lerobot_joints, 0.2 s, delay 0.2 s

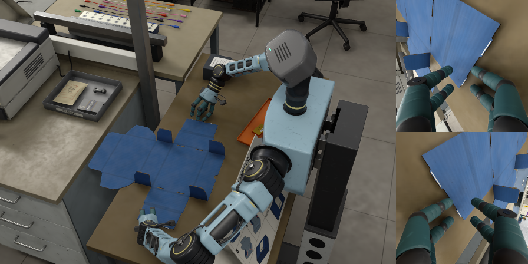R joints 44 57 -71 59 132 -53 -96, 521 -333 28, 27 64 -72, 29 66 70, 30, tips 19 -23 131, 19 23 131, -19 23 131, -19 -23 131. L joints 54 65 -96 92 127 -20 -72, 477 234 28, 37 -59 -72, -39 61 -69, 30, tips 18 23 131, 19 -23 131, -19 -22 131, -19 23 131. Torso joints 774. Base. Camera -106 1017 1491, 29 -62 -72, -92 -39 -4
{"right_j1.pos": 43.8, "right_j2.pos": 56.5, "right_j3.pos": -70.8, "right_j4.pos": 58.6, "right_j5.pos": 132.0, "right_j6.pos": -52.9, "right_j7.pos": -96.3, "right_grip.pos": 27, "right_thumb_x.pos": 18.5, "right_thumb_y.pos": -22.8, "right_thumb_z.pos": 130.9, "right_index_x.pos": 18.6, "right_index_y.pos": 23.2, "right_index_z.pos": 131.3, "right_middle_x.pos": -18.6, "right_middle_y.pos": 23.1, "right_middle_z.pos": 130.9, "right_ring_x.pos": -18.6, "right_ring_y.pos": -22.8, "right_ring_z.pos": 130.9, "left_j1.pos": 54.0, "left_j2.pos": 65.4, "left_j3.pos": -95.6, "left_j4.pos": 91.8, "left_j5.pos": 126.6, "left_j6.pos": -20.0, "left_j7.pos": -72.0, "left_grip.pos": 26, "left_thumb_x.pos": 18.5, "left_thumb_y.pos": 22.7, "left_thumb_z.pos": 130.8, "left_index_x.pos": 18.6, "left_index_y.pos": -23.0, "left_index_z.pos": 131.1, "left_middle_x.pos": -18.6, "left_middle_y.pos": -22.5, "left_middle_z.pos": 130.9, "left_ring_x.pos": -18.6, "left_ring_y.pos": 22.6, "left_ring_z.pos": 131.0, "t1.pos": 773.8, "forward.pos": 0.0, "left.pos": 0.0, "turn_left.pos": 0.0}

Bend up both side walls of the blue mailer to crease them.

{"right_j1.pos": 44.0, "right_j2.pos": 57.7, "right_j3.pos": -71.1, "right_j4.pos": 62.3, "right_j5.pos": 130.9, "right_j6.pos": -51.2, "right_j7.pos": -93.8, "right_grip.pos": 27, "right_thumb_x.pos": 18.5, "right_thumb_y.pos": -23.1, "right_thumb_z.pos": 130.9, "right_index_x.pos": 18.6, "right_index_y.pos": 23.6, "right_index_z.pos": 131.2, "right_middle_x.pos": -18.6, "right_middle_y.pos": 23.5, "right_middle_z.pos": 131.2, "right_ring_x.pos": -18.6, "right_ring_y.pos": -24.0, "right_ring_z.pos": 131.4, "left_j1.pos": 56.4, "left_j2.pos": 65.1, "left_j3.pos": -97.7, "left_j4.pos": 93.5, "left_j5.pos": 123.4, "left_j6.pos": -19.0, "left_j7.pos": -67.5, "left_grip.pos": 27, "left_thumb_x.pos": 18.4, "left_thumb_y.pos": 22.9, "left_thumb_z.pos": 130.8, "left_index_x.pos": 18.6, "left_index_y.pos": -23.4, "left_index_z.pos": 131.2, "left_middle_x.pos": -18.6, "left_middle_y.pos": -22.6, "left_middle_z.pos": 131.0, "left_ring_x.pos": -18.6, "left_ring_y.pos": 23.4, "left_ring_z.pos": 131.5, "t1.pos": 773.7, "forward.pos": 0.0, "left.pos": 0.0, "turn_left.pos": 0.0}
